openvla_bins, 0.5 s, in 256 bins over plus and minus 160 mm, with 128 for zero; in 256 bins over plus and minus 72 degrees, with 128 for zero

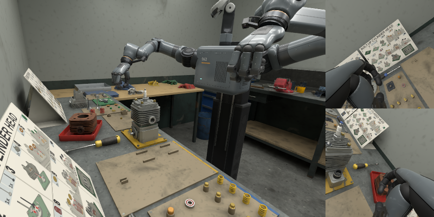R -218 -109 960, -3 95 30, -49 24 -84, 8, tips 17 29 108, 25 64 109, 6 44 75, -13 40 67. L 201 -65 441, -4 96 29, 77 -16 62, 6, tips 17 -30 108, 25 -62 109, 6 -44 75, -13 -40 66. Base. Camera 379, 4 -95 -29

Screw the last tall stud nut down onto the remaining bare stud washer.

109 190 180 127 152 135 22 128 128 128 128 128 128 128 128 128 128 128 128 128 128 128 128 128 128 16 128 128 128 128 128 128 128 128 128 128 128 128 128 128 128
